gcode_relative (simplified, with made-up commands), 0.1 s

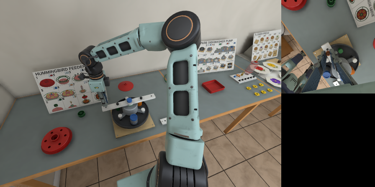R 486 162 208, 0 0 -100, 97 -24 0, 14. Base. Camera -3 110 728, 67 -22 -71, -31 -95 0

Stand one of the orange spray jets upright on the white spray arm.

G91 G1 X0.1 Y0.0 Z-4.2 A0.0 B0.0 C0.0 S0.5
